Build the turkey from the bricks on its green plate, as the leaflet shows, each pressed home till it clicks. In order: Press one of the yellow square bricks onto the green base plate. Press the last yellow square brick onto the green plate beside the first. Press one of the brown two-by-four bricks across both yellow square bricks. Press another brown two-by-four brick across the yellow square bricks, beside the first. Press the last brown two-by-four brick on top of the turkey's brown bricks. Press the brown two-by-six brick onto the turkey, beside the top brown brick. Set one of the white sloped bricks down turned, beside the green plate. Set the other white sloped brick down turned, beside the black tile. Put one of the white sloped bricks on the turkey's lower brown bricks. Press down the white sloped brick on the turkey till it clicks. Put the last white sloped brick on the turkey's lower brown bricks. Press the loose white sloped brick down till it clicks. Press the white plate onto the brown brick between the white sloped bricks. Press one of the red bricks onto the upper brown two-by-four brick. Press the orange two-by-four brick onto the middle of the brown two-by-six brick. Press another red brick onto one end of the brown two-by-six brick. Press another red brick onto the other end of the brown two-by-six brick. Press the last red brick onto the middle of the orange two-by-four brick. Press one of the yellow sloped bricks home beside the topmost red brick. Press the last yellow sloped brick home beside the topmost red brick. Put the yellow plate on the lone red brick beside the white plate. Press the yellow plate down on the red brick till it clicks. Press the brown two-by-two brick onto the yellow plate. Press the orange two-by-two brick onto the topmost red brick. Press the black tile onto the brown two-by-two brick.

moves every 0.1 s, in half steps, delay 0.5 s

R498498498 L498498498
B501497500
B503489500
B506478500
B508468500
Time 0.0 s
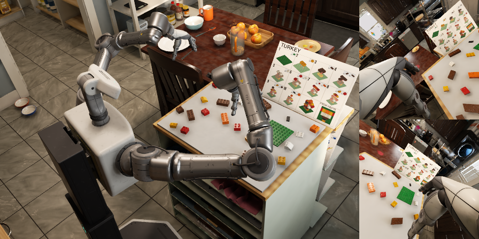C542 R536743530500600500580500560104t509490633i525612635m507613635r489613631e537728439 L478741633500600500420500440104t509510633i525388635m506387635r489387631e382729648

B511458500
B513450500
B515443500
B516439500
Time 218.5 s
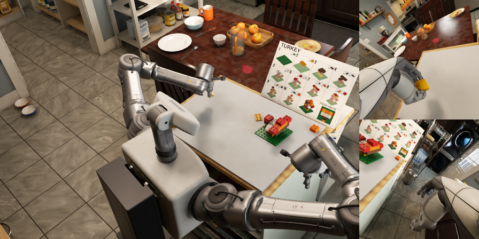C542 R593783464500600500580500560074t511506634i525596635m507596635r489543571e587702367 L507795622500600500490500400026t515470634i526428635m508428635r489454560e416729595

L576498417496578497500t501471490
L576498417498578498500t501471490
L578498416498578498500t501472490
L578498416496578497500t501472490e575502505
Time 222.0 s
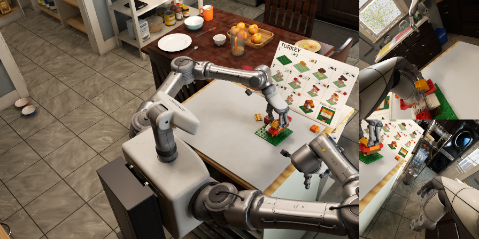C542 R594783464500600500580500560074t511506634i525596635m507596635r489543571e587701367 L575792551500600499436501577026t515470634i526428635m508428635r489454560e475736590

L502502500t501472490
L500500500502498500500t501472490
L500500502t501472490
L498500502t501472490
L498502500t501472490
L498502500t501472490
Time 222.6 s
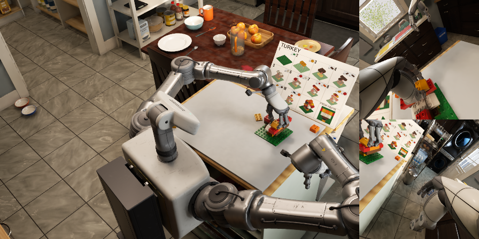C542 R594783464500600500580500560074t511506634i525596635m507596635r489543571e587701367 L576792551500600500435500576026t515470634i526428635m508428635r489454560e476736589

L496502499t501472490
Lt501472490
Lt501472490
Lt501472490
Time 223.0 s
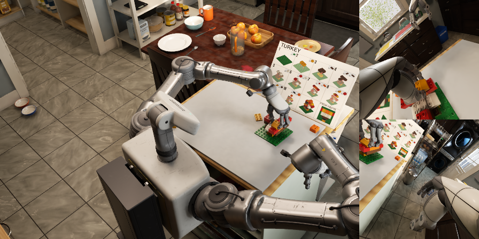C542 R594783464500600500580500560074t511506634i525596635m507596635r489543571e587701367 L576793552500600501435499576026t515470634i526428635m508428635r489454560e476735589

Lt501472490
Lt501472490
Lt501472490
Lt501472490
Lt501472490
Lt501472490
L496506501t501472490
L496508501t501472490
L496510501t501472490
L496512501t501472490
L496512501t501472490
L496512501t501472490
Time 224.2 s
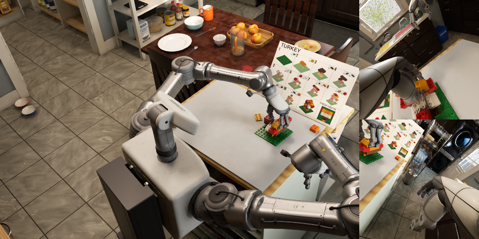C542 R594783464500600500580500560074t511506634i525596635m507596635r489543571e587701367 L576793552500600501435499576026t515470634i526428635m508428635r489454560e476736589

L495514503t501472490
Lt501472490
Lt501472490
Lt501472490
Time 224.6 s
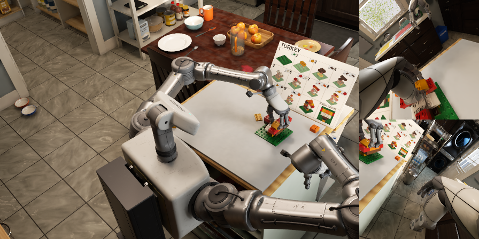C542 R594783464500600500580500560074t511506634i525596635m507596635r489543571e587701368 L576794552500600501435499576026t515470634i526428635m508428635r489454560e476736589

Lt501472490
Lt501472490
Lt501472490
Lt501472490
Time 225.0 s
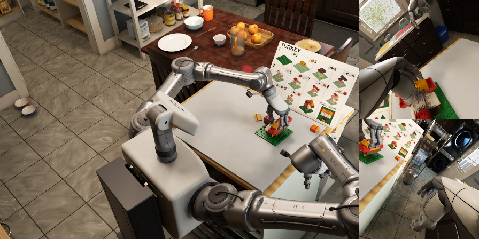C542 R594783464500600500580500560074t511506634i525596635m507596635r489543571e587701368 L576794552500600501435499576026t515469634i526428635m508428635r489454560e476737589

Lt501472490
Lt501472490
L496512501t500485496i499507498m499508498
L496506501t500499500i500501500m500501500
L496504501t500501500i500499500m500499500
L498500500
L498492500t500500499i500499500m500499500
L496478499t500501500i500499500m500499500
L492460500t499504500i500495500m500495500
L487446502500498500500t499509500i499492500m500492500r500502505
L470452508500496500500t498511500i499490500m499490500r500501506e478468508
L444472515500494500500t498511500i499490500m499489500r500501506
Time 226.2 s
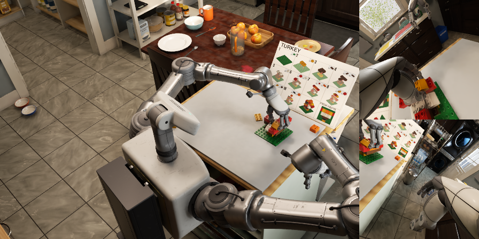C542 R594783464500600500580500560074t511506634i525596635m507596635r489543571e587702368 L576794552500600501435499576030t515472634i527426635m508426635r489454560e476737589

L416490524498490500500t498511500i500490500m499489500r500501506
L396496532498486500500m500493500
L385498536500484500500m500497500r500501503
L380500537500484502500
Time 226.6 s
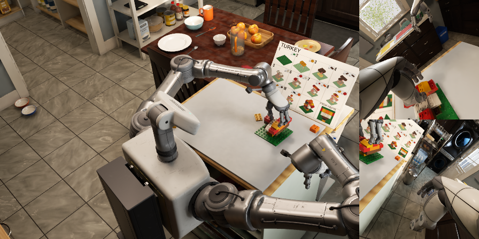C542 R594783464500600500580500560074t511506634i525596635m507596635r489543571e587701367 L575787552500600501434499575039t514476634i526421635m508421635r489454562e475733590

L381500535498484502500r500500501e381478504
L383500535498486502500e374472495
L383500535500486502500
L381500535500484502500
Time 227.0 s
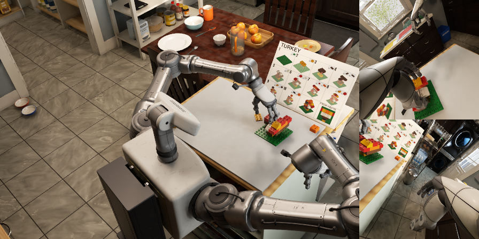C542 R594783464500600500580500560074t511506634i525596635m507596635r489543571e587702367 L559783557500600501429500570065t512489634i526409636m507408635r489456570e457728595

L381500535500484502500
L381500535500484502500
L383500535498484502500
L383502535498484502500
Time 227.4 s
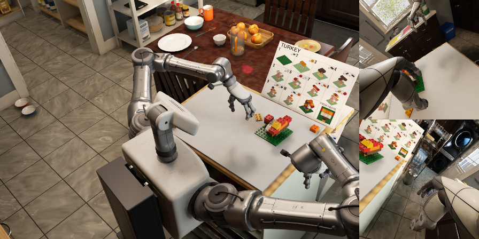C542 R594783464500600500580500560074t511506634i525596635m507596635r489543571e587702367 L534783564501600501421500561067t512491634i526408635m507407635r489456571e429723596

L383512535500486502500
L383526535500486502500
L383546535500484502500
L383568535500484502500
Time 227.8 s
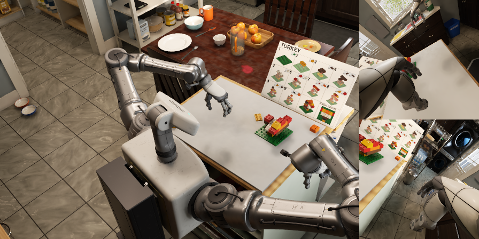C542 R593783464500600500580500560074t511506634i525596635m507596635r489543571e587702367 L509783572501600501414500552067t512491634i526408635m507407635r489456571e402716588

L391576533500486502500
L407572528500488502500
L433554519502490502500e488502489
L459530510
